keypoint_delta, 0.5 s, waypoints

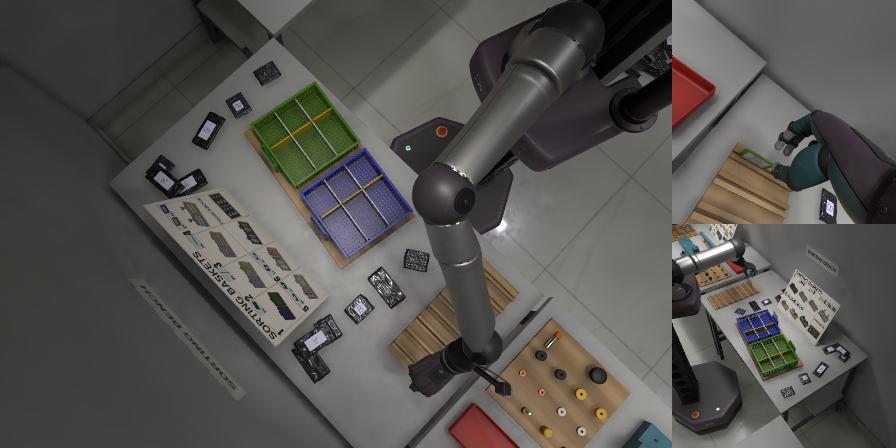R 218 1108 -180, -1 100 1, -71 0 -70, 16, tips 15 32 124, 24 63 125, 6 62 125, -10 40 66, -22 39 60. Base. Camera 1972, 0 99 16, 100 0 0

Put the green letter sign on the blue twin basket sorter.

R501500498505500503498500497t500500500i500500499m500501499r500500500l500500500 B500500500
